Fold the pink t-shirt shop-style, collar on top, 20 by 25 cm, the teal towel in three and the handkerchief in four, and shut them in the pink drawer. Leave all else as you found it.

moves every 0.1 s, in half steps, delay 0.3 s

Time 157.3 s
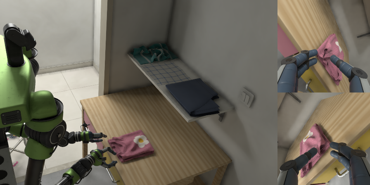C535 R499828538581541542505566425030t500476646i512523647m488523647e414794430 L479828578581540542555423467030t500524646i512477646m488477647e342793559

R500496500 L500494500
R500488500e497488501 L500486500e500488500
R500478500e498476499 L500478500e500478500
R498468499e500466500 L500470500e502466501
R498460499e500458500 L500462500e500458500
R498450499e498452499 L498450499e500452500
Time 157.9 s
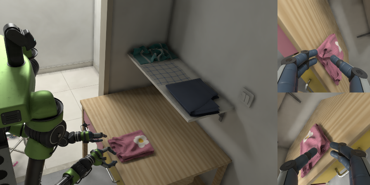C535 R499827538581541542505566425030t500476646i512523647m488523647e414793430 L479827578581540542555423467030t500524646i512477646m488477647e342792559

R500442500e498450499 L498442499e497448501
R500438500e496450498 L498438499e496448500
R500442500e498450499 L500442500e498450499
R500448500e498450499 L500448500e500450500
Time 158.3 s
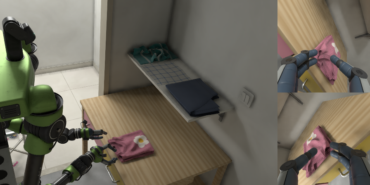C535 R499820538581541542505566425030t500476646i512523647m488523647e414786430 L479820578581540542555423467030t500524646i512477646m488477647e342785559

R500452500e500450500 L500450500e500450500
R500452500e500450500 L500450500e500450500
R498450499e498450499 L500450500e500450500
R498448499e498450499 L500448500e500450500
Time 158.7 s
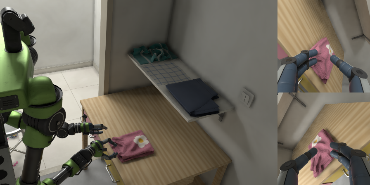C535 R499810538581541542505566425030t500476646i512523647m488523647e414777429 L479810578581540542555423467030t500524646i512477646m488477647e341776559

R498450499e498450499 L500450500e500450500
R500448500e500450500 L498448499e500450500
R500450500e499450502 L498450499e500450500
R500448500e500450500 L498448499e500450500
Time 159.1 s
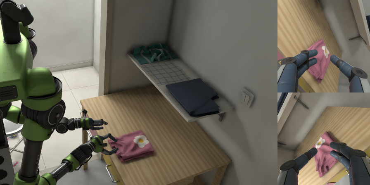C535 R499800538581541542505566425030t500476646i512523647m488523647e414768429 L479801578581540542555423467030t500524646i512477646m488477647e342767559

R500452500e500450500 L500452500e500450500
R498450499e498450499 L500450500e500450500
R498452499e500450500 L500452500e502450501
R498448499e498450499 L500448500e500450500
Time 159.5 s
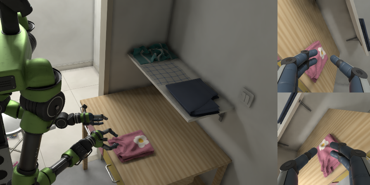C535 R499791538581541542505566425030t500476646i512523647m488523647e414759429 L479791578581540542555423467030t500524646i512477646m488477647e341757559

R500452500e499450502 L500452500e500450500
R500450500e499450502 L500450500e500450500
R500448500e499450502 L498448499e500450500
R500448500e498450499 L498448499e499450502
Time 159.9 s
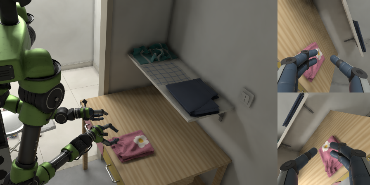C535 R499782538581541542505566425030t500476646i512523647m488523647e414749429 L479782578581540542555423467030t500524646i512477646m488477647e341748559

R498452499e500450500 L498452499e500450500
R498452499e500450500 L500452500e502450501
R500450500e500450500 L500450500e500450500
R500450500e499450502 L500450500e500450500
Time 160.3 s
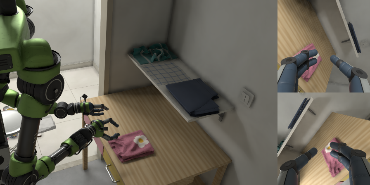C535 R499773538581541542505566425030t500476646i512523647m488523647e414740429 L479773578581540542555423467030t500524646i512477646m488477647e341739559

R500448500e500450500 L500448500e500450500
R498450499e500450500 L498450499e500450500
R498456499e499450502 L498456499e502452501
R498466499e501454503 L498466499e504456502
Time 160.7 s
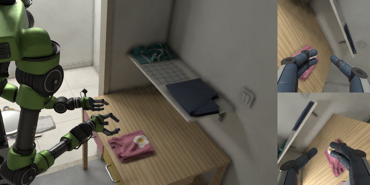C535 R499764538581541542505566425030t500476646i512523647m488523647e414731430 L479764578581540542555423467030t500524646i512477646m488477647e342730559

R500476500e501468503 L500476500e504468500
R500486500
L500494500
hold
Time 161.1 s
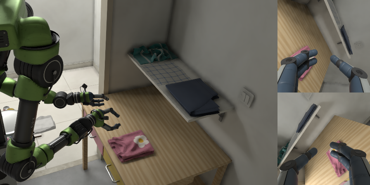C535 R499756538581541541505566425030t500476646i512523647m488523647e414722430 L479756578581540542555423467030t500524646i512477646m488477647e342721559

hold
hold
B500501500
B503506500
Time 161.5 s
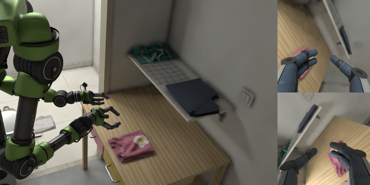C535 R499754538581541542505566425030t500476646i512523647m488523647e414720430 L479755578581540542555423467030t500524646i512477646m488477647e342719559

B508515500
B513526500
B518535499
B523543499
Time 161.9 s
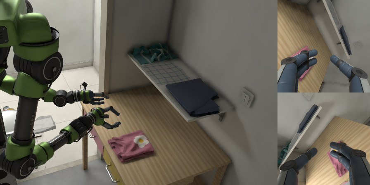C535 R499754539581541542505566425030t500476646i512523647m488523647e414720431 L479754579581540542555423467030t500524646i512477646m488477647e342719560

B526550500
B528554500
B529556499
B529557499
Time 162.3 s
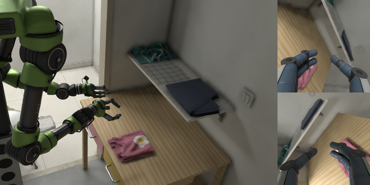C535 R499754558581541542505566425030t500476646i512523647m488523647e414720447 L479754598582540542555423467030t500524646i512477646m488477647e342719576

B529556499
B528553500
B525548500
B521542500
